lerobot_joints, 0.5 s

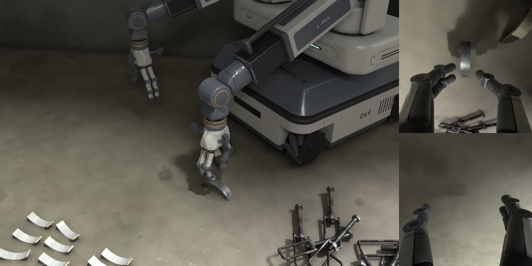R joints 17 73 70 0 -73 -107, 500 -304 134, 0 0 -100, 0 100 0, 126, tips 0 -75 146, 12 74 147, -12 74 147. L joints -1 67 90 -1 -67 16, 521 166 78, 0 2 -100, -97 -25 -1, 36, tips 0 27 145, 12 -26 147, -12 -26 146. Torso joints 10. Camera 1097 1003 891, -44 -70 -56, -84 55 -3
{"right_j1.pos": 16.6, "right_j2.pos": 73.2, "right_j3.pos": 70.3, "right_j4.pos": 0.0, "right_j5.pos": -73.2, "right_j6.pos": -106.6, "right_grip.pos": 100, "right_thumb_x.pos": 0.0, "right_thumb_y.pos": -74.9, "right_thumb_z.pos": 145.6, "right_index_x.pos": 11.5, "right_index_y.pos": 73.6, "right_index_z.pos": 146.7, "right_middle_x.pos": -11.5, "right_middle_y.pos": 73.6, "right_middle_z.pos": 146.7, "left_j1.pos": -1.0, "left_j2.pos": 67.3, "left_j3.pos": 89.9, "left_j4.pos": -1.0, "left_j5.pos": -67.1, "left_j6.pos": 15.9, "left_grip.pos": 28, "left_thumb_x.pos": 0.0, "left_thumb_y.pos": 27.1, "left_thumb_z.pos": 145.4, "left_index_x.pos": 11.5, "left_index_y.pos": -25.9, "left_index_z.pos": 146.7, "left_middle_x.pos": -11.5, "left_middle_y.pos": -25.8, "left_middle_z.pos": 146.4, "t1.pos": 10.3}

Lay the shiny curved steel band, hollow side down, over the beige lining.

{"right_j1.pos": 16.6, "right_j2.pos": 73.2, "right_j3.pos": 70.3, "right_j4.pos": 0.0, "right_j5.pos": -73.2, "right_j6.pos": -106.6, "right_grip.pos": 100, "right_thumb_x.pos": 0.0, "right_thumb_y.pos": -74.9, "right_thumb_z.pos": 145.6, "right_index_x.pos": 11.5, "right_index_y.pos": 73.6, "right_index_z.pos": 146.8, "right_middle_x.pos": -11.5, "right_middle_y.pos": 73.6, "right_middle_z.pos": 146.8, "left_j1.pos": -0.3, "left_j2.pos": 66.3, "left_j3.pos": 94.7, "left_j4.pos": -0.2, "left_j5.pos": -66.1, "left_j6.pos": 15.9, "left_grip.pos": 28, "left_thumb_x.pos": 0.0, "left_thumb_y.pos": 26.4, "left_thumb_z.pos": 145.3, "left_index_x.pos": 11.5, "left_index_y.pos": -25.4, "left_index_z.pos": 146.5, "left_middle_x.pos": -11.5, "left_middle_y.pos": -25.3, "left_middle_z.pos": 146.3, "t1.pos": 10.3}
